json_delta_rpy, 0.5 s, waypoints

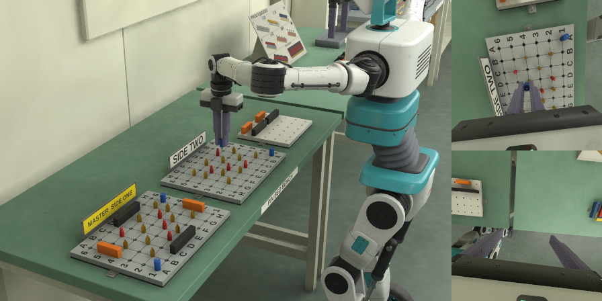R 360 -423 279, 0 0 -100, 0 -100 0, 128. L 460 322 71, 0 -1 -100, -100 -6 0, 15. Base. Camera -422 1834 856, 45 -79 -42, -87 -50 -1

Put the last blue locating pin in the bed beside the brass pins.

{"right": {"position": {"x": 0.0, "y": 0.0, "z": -0.4}}, "left": {"position": {"x": 20.7, "y": 149.8, "z": -3.2}, "rotation": {"roll": 0.4, "pitch": -0.1, "yaw": 0.0}, "grip": 0.00}, "base": {"forward": -0.2, "left": 0.0, "turn_left": 0.0}}
